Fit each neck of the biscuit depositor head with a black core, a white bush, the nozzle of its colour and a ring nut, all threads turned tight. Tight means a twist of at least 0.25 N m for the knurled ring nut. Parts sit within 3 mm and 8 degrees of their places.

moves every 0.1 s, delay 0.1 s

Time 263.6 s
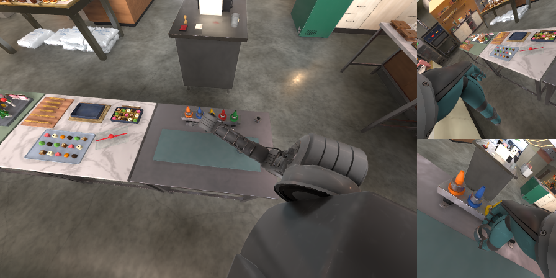C562 R497679375500600501507499600038t515517624i524570625m506571625r490540559e573645299 L378596220499600500587500451096t515512623i521394624m504394625r487393622e425599137 E440562

R508463538500477500500
R509468541500475500500r500501499
R509481540500475500500
R508496536500477500500
R506510524500484500500r500501499
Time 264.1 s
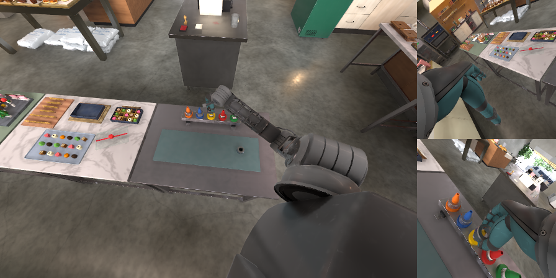C562 R501664395500600501463499593038t515517624i524570625m506571625r490542557e582634316 L378596220499600500587500451096t515512623i521394624m504394625r487393622e425599137 E440562

R503518512500493501500
R501518503500498501500
R500513500
R500506500
hold
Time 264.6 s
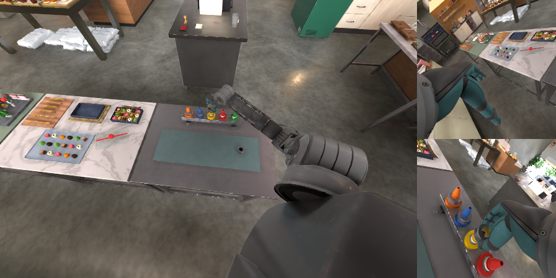C562 R502671400500600501453499588038t515517624i524570625m506571625r490543556e583632319 L378596220499600500587500451096t515512623i521394624m504394625r487393622e425599137 E440562

hold
R499504500
R498508500
R499512500
R500513500
